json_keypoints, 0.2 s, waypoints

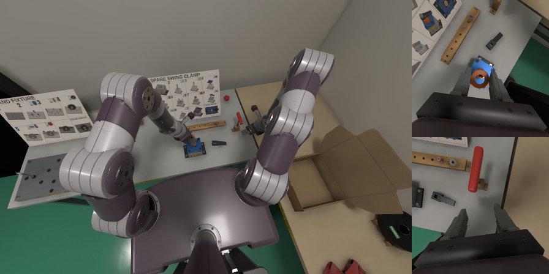R 388 -341 134, 35 12 -93, 34 -94 0, 60. L 388 -18 176, 16 -39 -91, -93 -36 -1, 41. Base. Camera 5 -15 900, 45 -9 -89, -20 -98 0
{"right": {"points": [345.4, -355.9, 245.3, 373.9, -303.4, 133.9, 401.2, -378.4, 134.1]}, "left": {"points": [369.4, 29.6, 285.0, 359.7, -28.6, 176.1, 417.0, -6.5, 176.6]}, "base": [0.0, 0.0, 0.000]}

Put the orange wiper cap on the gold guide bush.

{"right": {"points": [345.5, -355.5, 245.4, 374.0, -303.1, 133.9, 401.4, -378.2, 134.2]}, "left": {"points": [366.0, 23.7, 277.2, 359.4, -33.4, 168.8, 407.7, -16.0, 168.8]}, "base": [0.0, -0.2, 0.000]}
